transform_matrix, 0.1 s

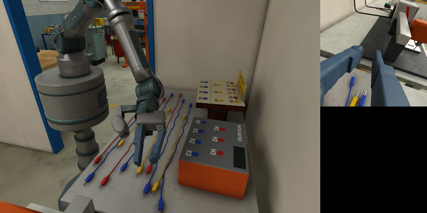R 440 -632 168, -6 -91 -40, -99 11 -9, 23. Base. Camera 503 -1032 532, -2 89 -46, 100 1 -2
matrix: -0.126 -0.990 -0.064 0.440 -0.392 0.109 -0.914 -0.632 0.911 -0.090 -0.402 0.168; gripper: 0.023
base: 0.000 0.000 0.000

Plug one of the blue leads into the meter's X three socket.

matrix: 0.057 -0.997 0.059 0.455 -0.360 -0.075 -0.930 -0.632 0.931 0.031 -0.363 0.139
